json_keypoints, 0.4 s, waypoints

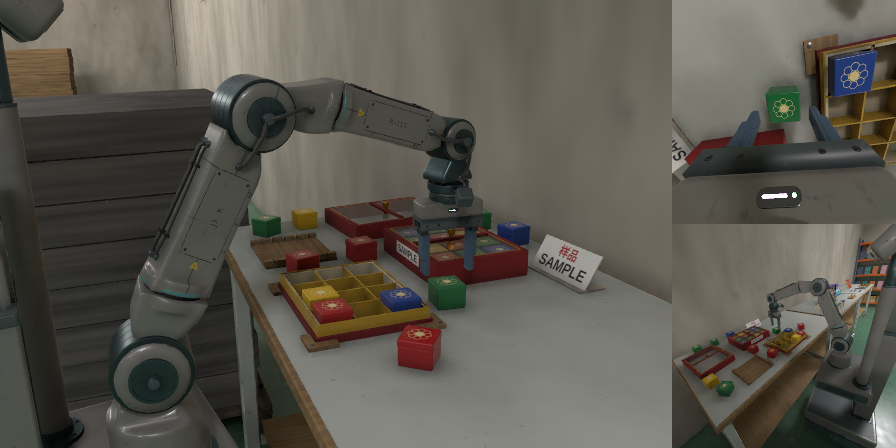R 578 -15 75, 1 1 -100, -96 28 -1, 70. Base. Camera -89 -847 453, 46 85 -27, 88 -48 -3
{"arm": {"points": [577.1, -16.0, 194.7, 621.6, -27.9, 75.0, 534.8, -2.5, 74.4]}, "base": [0.0, 0.0, 0.000]}

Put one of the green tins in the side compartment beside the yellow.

{"arm": {"points": [577.0, -15.7, 164.6, 621.4, -28.0, 45.0, 534.8, -1.8, 44.3]}}
